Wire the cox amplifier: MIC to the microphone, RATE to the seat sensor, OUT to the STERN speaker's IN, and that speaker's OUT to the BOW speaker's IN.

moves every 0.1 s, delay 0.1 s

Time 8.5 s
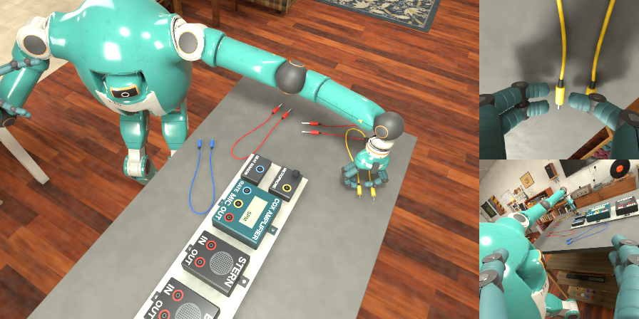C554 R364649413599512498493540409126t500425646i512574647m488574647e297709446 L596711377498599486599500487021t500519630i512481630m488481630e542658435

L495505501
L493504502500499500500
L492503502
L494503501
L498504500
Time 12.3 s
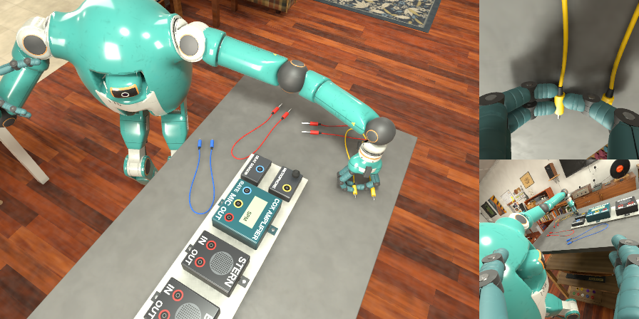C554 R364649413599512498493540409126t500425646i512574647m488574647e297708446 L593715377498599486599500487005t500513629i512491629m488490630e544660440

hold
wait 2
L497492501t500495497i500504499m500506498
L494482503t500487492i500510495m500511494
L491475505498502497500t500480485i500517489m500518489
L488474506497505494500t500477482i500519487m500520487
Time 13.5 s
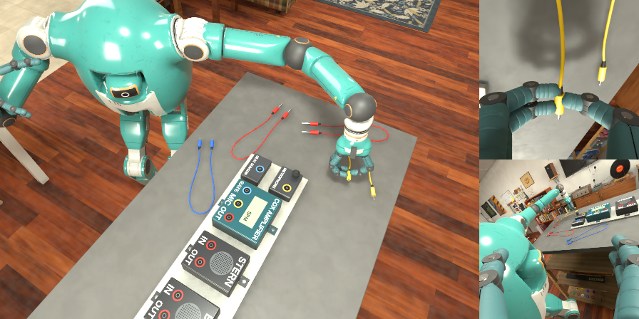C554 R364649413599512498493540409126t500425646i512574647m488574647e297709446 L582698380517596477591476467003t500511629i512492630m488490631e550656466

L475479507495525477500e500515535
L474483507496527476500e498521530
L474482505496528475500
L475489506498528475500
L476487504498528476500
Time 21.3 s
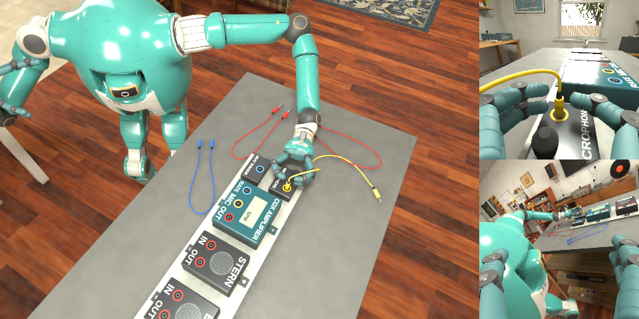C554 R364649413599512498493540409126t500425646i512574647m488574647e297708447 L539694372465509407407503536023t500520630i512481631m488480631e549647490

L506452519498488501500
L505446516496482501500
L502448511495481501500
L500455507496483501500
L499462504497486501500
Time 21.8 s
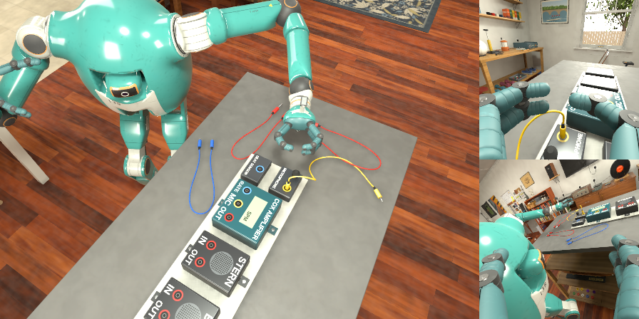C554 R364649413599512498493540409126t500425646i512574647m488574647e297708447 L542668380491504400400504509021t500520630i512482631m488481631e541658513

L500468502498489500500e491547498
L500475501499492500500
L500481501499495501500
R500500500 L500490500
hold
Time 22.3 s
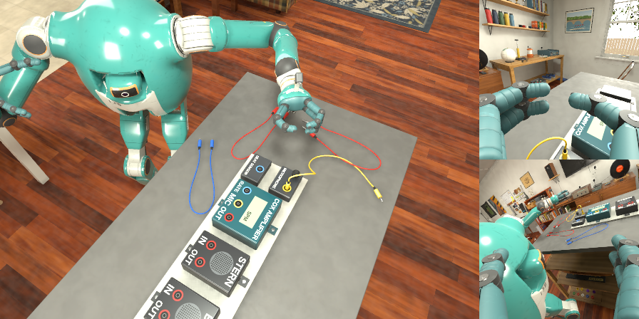C554 R364649413599512498493540409126t500425646i512574647m488574647e297708446 L542653381507501400400503493021t500520630i512482631m488481631e539673511

hold
L500497500t500498499i500502499m500502499
L500495500t500491496i500507497m500507497
Lt500498499i500502499m500502499
Lt500492496i500507497m500508497
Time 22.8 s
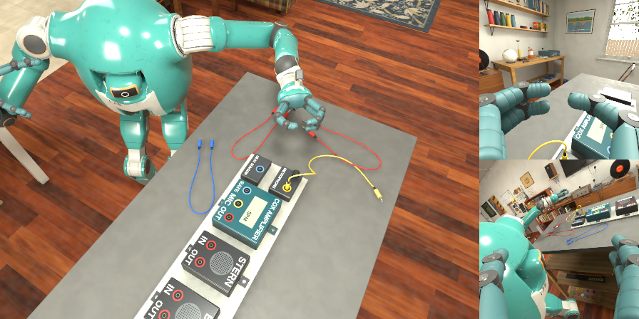C554 R364649413599512498493540409126t500425646i512574647m488574647e297709446 L542652381507501400400503493016t500517628i512484630m488483630e539672511

Lt500501502i500500502m500500502
Lt500497499i500503499m500503499
Lt500503503i500498502m500499502
Lm500498501
L500500499500500501500
L500500497499501503500
L499501495499502505500
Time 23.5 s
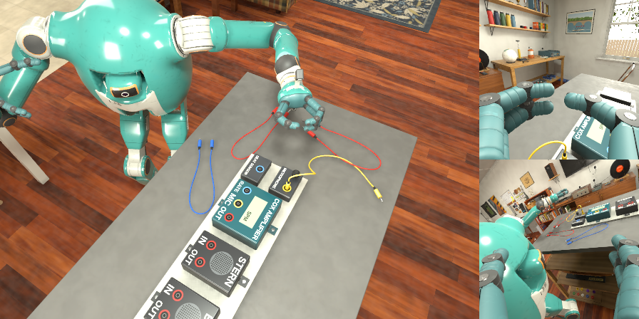C554 R364649413599512498493540409126t500425646i512574647m488574647e297709446 L542652381507501400400502493012t500515629i512486630m488486630e539672511

L499501495499503507500
L499500494498503509500e502501494
L499500492498504511500e502505492
L500500491498504512500e503503491
L501499490497504514500e503503491
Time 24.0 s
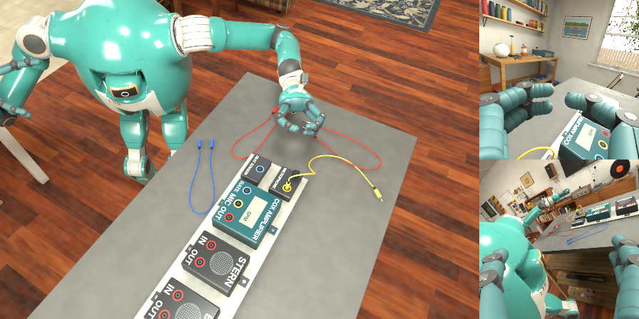C554 R364649413599512498493540409126t500425646i512574647m488574647e297708447 L541652377501498400401485500012t500515630i512486630m488485630e541673507

L502499489496504516500e503504490
L503496488496504517500e504503489
L505497488496504519500e504502488
L507494487495504520500e504503486
L511494487494503521500
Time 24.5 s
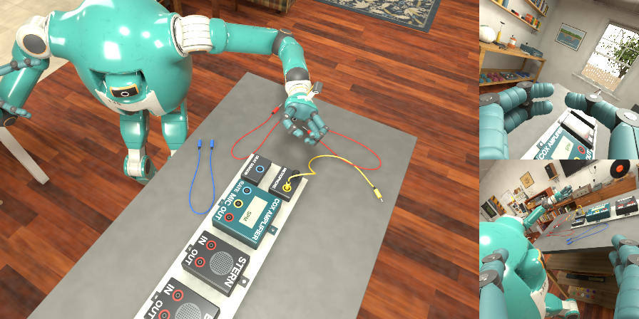C554 R364649413599512498493540409126t500425646i512574647m488574647e298708447 L543650371495491400410458508012t500515630i512486630m488485630e542674502

L514493486494502522500e504502485
L518493486494501524500e504501484
L522494485493500525500e504500484
L527495486493498526500e505498483
L531496486493497527500e504499483
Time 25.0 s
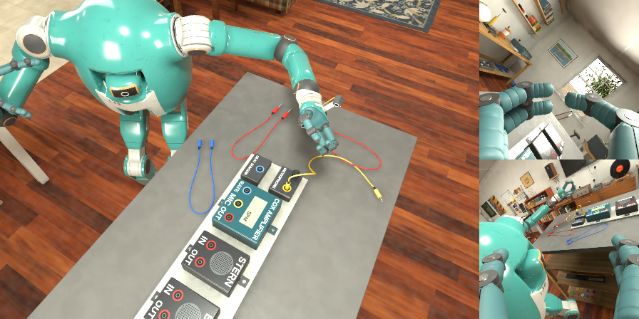C554 R364649413599512498493540409126t500425646i512574647m488574647e297708447 L551646363499478402437425517012t500515630i512486630m488485630e545675493

L536498486494496527500e504497482
L539501486494494528500e504496483
L542505487494492528500e504495484
L544510489495491528500e504494483
L545512491496490529500e504492483
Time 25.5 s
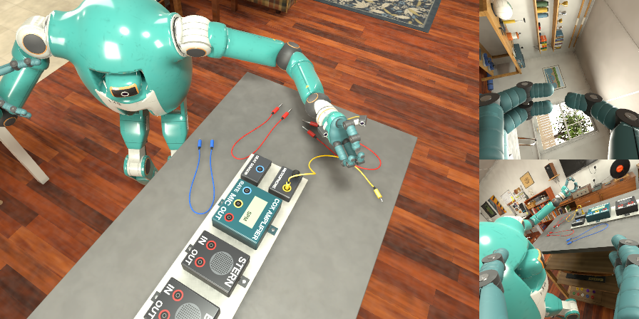C554 R364649413599512498493540409126t500425646i512574647m488574647e297708447 L574646355524472407484404525012t500515630i512486630m488485630e547674481

L546516493497489529500e503493484
L545520495497488529500e503492483
L544523497498487529500e503490483
L542527499499487528500e502491483
L538530502500486528500e502490483
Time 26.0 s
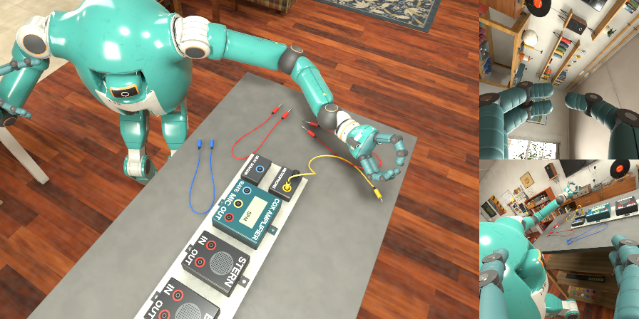C554 R364649413599512498493540409126t500425646i512574647m488574647e297708447 L600657352555489417530410532012t500515630i512486630m488485630e548671472

L534531505500486528500e502490485
L529532507501486527500e501491486
L525532508501487526500e501490486
L520531509501487526500e501488485
L515530511502487526500e500489487
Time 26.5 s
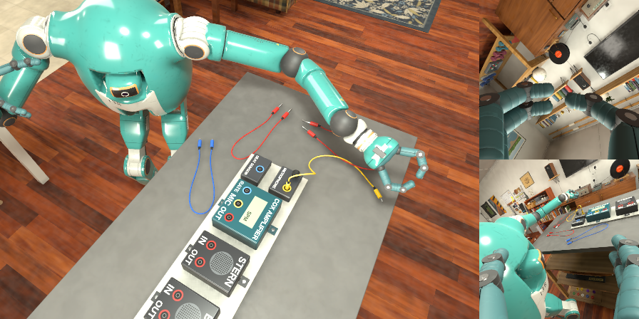C554 R364649413599512498493540409126t500425646i512574647m488574647e297708447 L617675356572522434561434544012t500515630i512486630m488485630e549666464

L511527512502488525500e500489488
L507525512501489524500e500489490
L503522512501490523500e500490491
L500518512501490522500e500489490
L497516511501491521500e500490490
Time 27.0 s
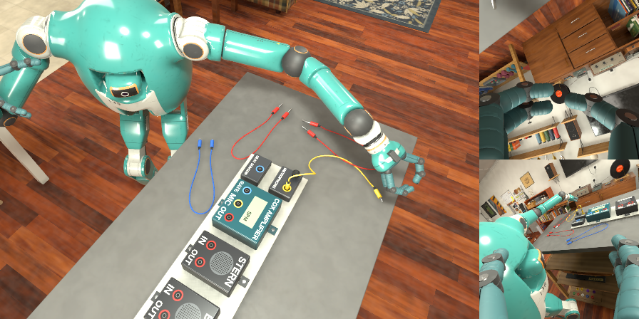C554 R364649413599512498493540409126t500425646i512574647m488574647e297708447 L622690363566556450573464557012t500515630i512486630m488485630e549660458

L495512509500492520500e499490493
L493511509500493519500e500491492
L492506507500494518500e499491492
L491504506499495516500e500492494
L491502505499496514500e500491496
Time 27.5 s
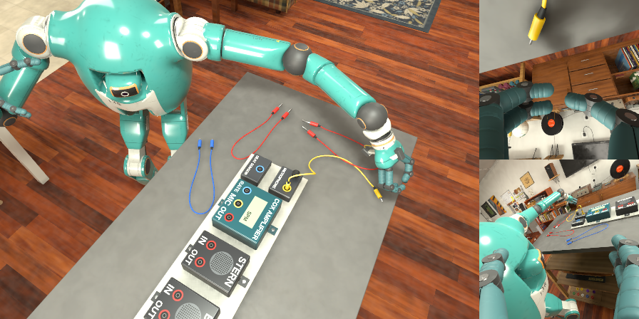C554 R364649413599512498493540409126t500425646i512574647m488574647e297708447 L618696368548577459573490568012t500515630i512486630m488485630e548655455

L491500504499497513500e499492497
L492499503499497512500e498496496
L492499502499497510500e499495497
L493499501499498508500e499497498
L495499501499499506500e499497500
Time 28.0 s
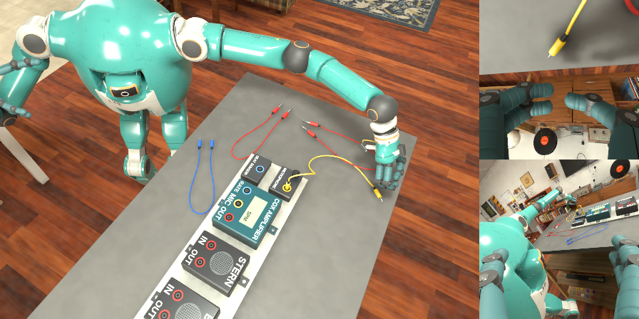C554 R364649413599512498493540409126t500425646i512574647m488574647e297708447 L613696370533585459569508572012t500515630i512486630m488485630e548652453

L496499501499499505500
L497500501500499503500
L499497500
L500499500500500501500
hold
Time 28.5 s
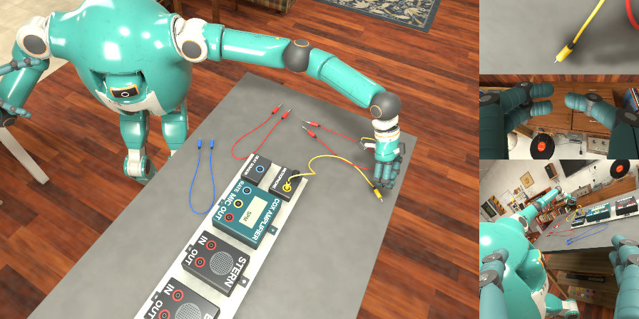C554 R364649413599512498493540409126t500425646i512574647m488574647e297708446 L611696371528587459567512573012t500515630i512486630m488485630e548652452

L500501500
hold
L499503500
L499509500500502500500
L499516499500504500500
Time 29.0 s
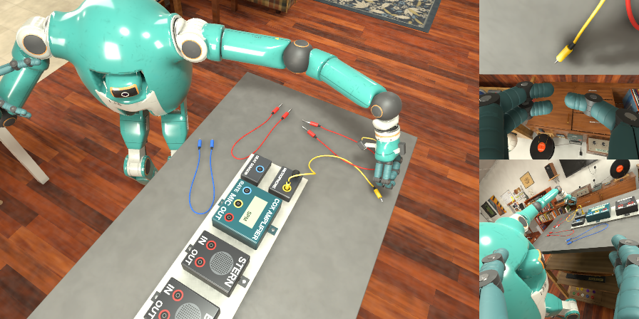C554 R364649413599512498493540409126t500425646i512574647m488574647e297709446 L611697371528587459568513573012t500515630i512486630m488485630e548653452

L498522499499504499500
L498525499499503499500
L499524500500502500500
L499520500
L499516500500501500500
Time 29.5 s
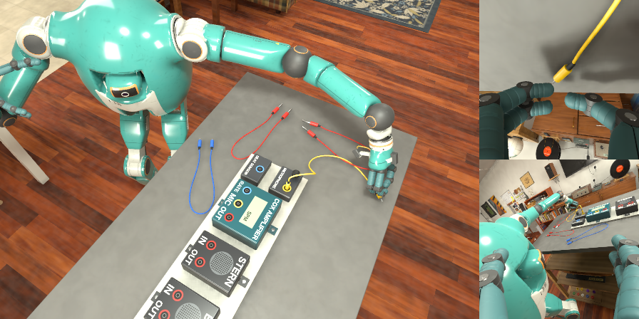C554 R364649413599512498493540409126t500425646i512574647m488574647e297709446 L610708370526586457572513569012t500515630i512486630m488485630e548659453

L500513500
L501509500
L500506500
hold
hold
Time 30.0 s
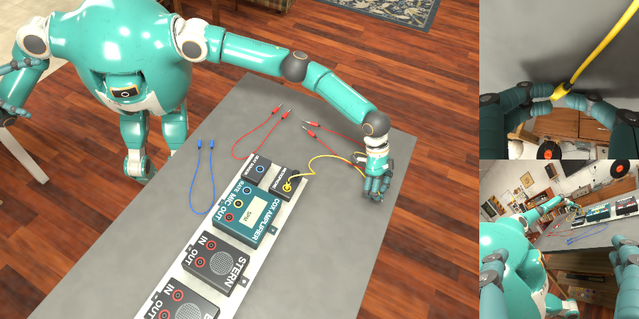C554 R364649413599512498493540409126t500425646i512574647m488574647e297709446 L610713370525586456572513568012t500515630i512486630m488485630e547662453

Lt500494500i500504501m500505500
hold
Li500504501
Lt500501500i500499500m500505500
L501501500m500505500
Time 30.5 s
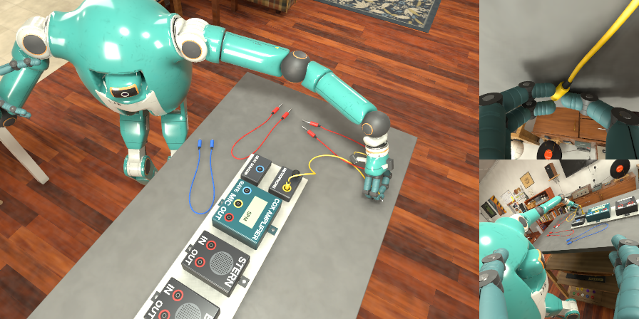C554 R364649413599512498493540409126t500425646i512574647m488574647e297709446 L610713370525586456572513568005t500511630i512488631m488490631e547662453

Lm500505500
Lt500499499i500501500m500500499
Lt500497499i500502500m500500499
hold
hold
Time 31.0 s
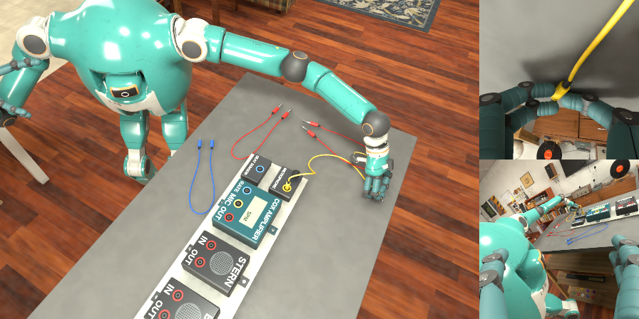C554 R364649413599512498493540409126t500425646i512574647m488574647e297709446 L610713370525586457572513568003t500511629i512488630m488493630e547662453

L498500502i500502500
L495500503
L491500506i500503499
L487500508
L484499511
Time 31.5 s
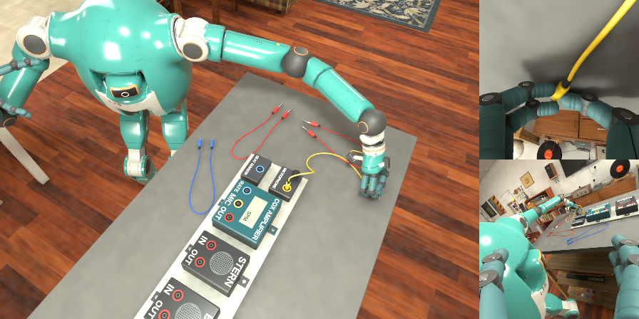C554 R364649413599512498493540409126t500425646i512574647m488574647e297709446 L606713372525586457572513568003t500511630i512488631m488493630e549660459

L481499512
L479500512
L479500512
L480500513
L480500512
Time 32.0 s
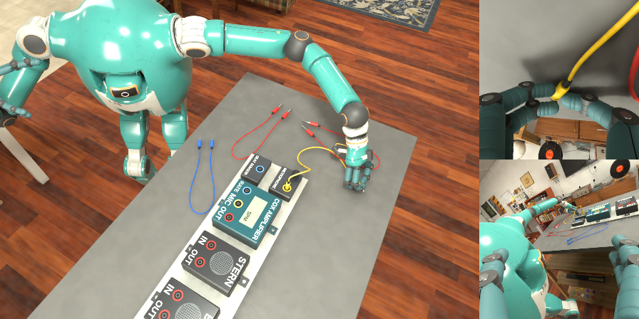C554 R364649413599512498493540409126t500425646i512574647m488574647e297709446 L595713379525586457572513568003t500511630i512488631m488493630e550655473

L483499511
L485499509
L489500506500499500500
L493500504
hold
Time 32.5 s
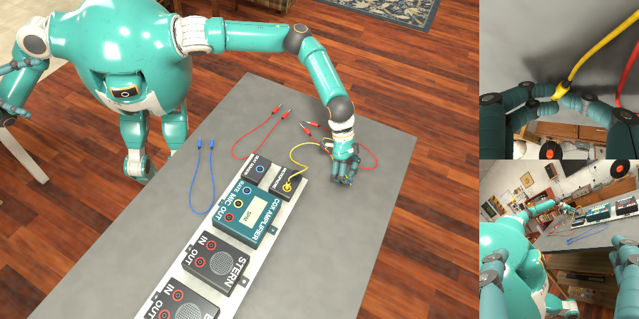C554 R364649413599512498493540409126t500425646i512574647m488574647e297709446 L588713383526586457572513568003t500511630i512488631m488493630e550655480

hold
hold
Lm500501500
Lt500499500i500501500
Lt500501500i500499500m500499500
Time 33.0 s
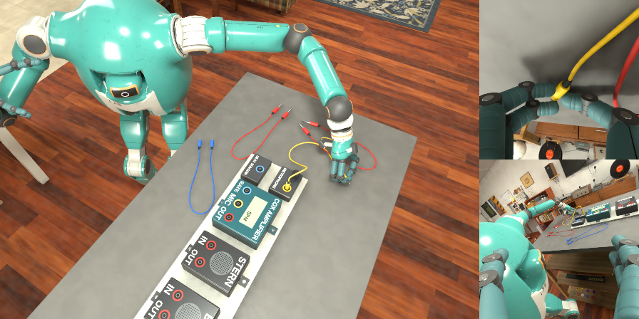C554 R364649413599512498493540409126t500425646i512574647m488574647e297709446 L588713384526586457572513568003t500511630i512488631m488493630e550655480

Lt500502500i500498500m500498500
Lt500503500i500497500m500496500
Lt500505500i500495500m500493500
Lt500507500i500494500m500490501
Li500496500
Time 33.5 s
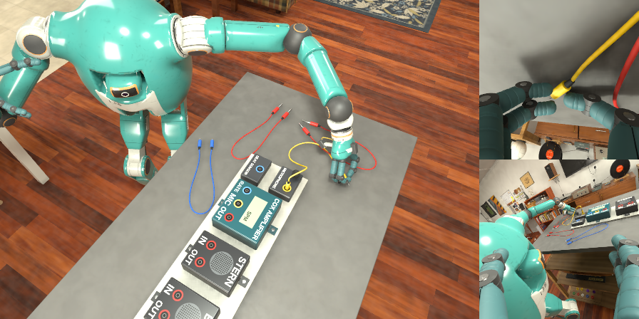C554 R364649413599512498493540409126t500425646i512574647m488574647e297709446 L588713383526586457572513568014t500516630i512483631m488487630e550655480

hold
hold
hold
L500499500501502500500
L500496501503504501500
L499494502507508502500
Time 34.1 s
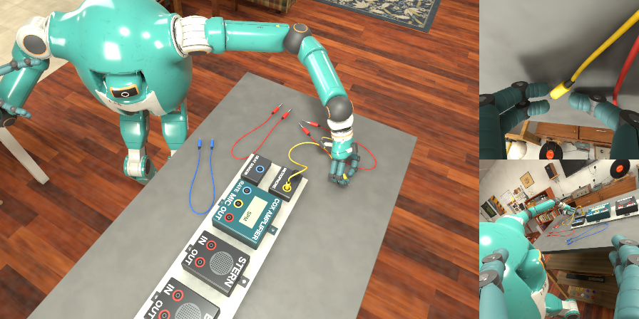C554 R364649413599512498493540409126t500425646i512574647m488574647e297709446 L588713384525587457573512567021t500519630i512481631m488482631e550655479

L498492503511514502500
L498492503513518502500
L498494503515520503500
L497497503515519503500e498480473
L497498502514518503500
